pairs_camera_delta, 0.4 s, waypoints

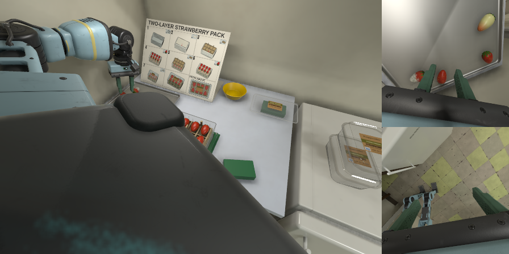R 425 382 102, 0 65 76, 60 61 -52, 110. L -290 -168 731, -16 74 65, -82 27 -51, 40. Base. Head 53 50. Camera 525, 0 -65 -76

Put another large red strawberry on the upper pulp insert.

L: position x=-36 y=-17 z=+32 rotation rx=+0.5 ry=-6.8 rz=-3.5
